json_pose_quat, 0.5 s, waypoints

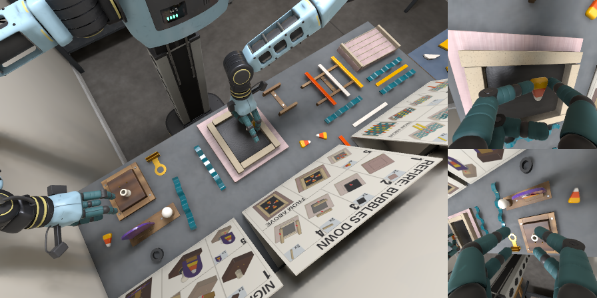R 419 -449 172, 10 37 -92, -26 -89 -38, 35, tips 19 -25 131, 19 26 132, -19 25 131, -19 -25 131. L 383 22 57, 27 0 -96, 96 1 27, 20, tips 19 44 131, 19 8 119, -19 21 85, -19 92 115. Base. Camera 616 -210 739, -27 16 -95, 55 84 -1
{"right": {"position": [0.419, -0.449, 0.172], "rotation": [0.194, -0.971, 0.137, -0.027], "gripper": 0.035, "thumb": [0.019, -0.025, 0.131], "index": [0.019, 0.026, 0.132], "middle": [-0.019, 0.025, 0.131], "ring": [-0.019, -0.025, 0.131]}, "left": {"position": [0.383, 0.022, 0.057], "rotation": [0.097, 0.698, 0.703, 0.098], "gripper": 0.020, "thumb": [0.019, 0.044, 0.131], "index": [0.019, 0.008, 0.119], "middle": [-0.019, 0.021, 0.085], "ring": [-0.019, 0.092, 0.115]}, "base": [0.000, 0.000, 0.000]}

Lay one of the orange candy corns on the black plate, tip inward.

{"right": {"position": [0.420, -0.450, 0.172], "gripper": 0.036, "index": [0.019, 0.026, 0.131]}, "left": {"position": [0.383, 0.022, 0.024], "rotation": [0.098, 0.683, 0.717, 0.099], "gripper": 0.005, "thumb": [0.019, 0.041, 0.131], "index": [0.019, 0.011, 0.117]}}
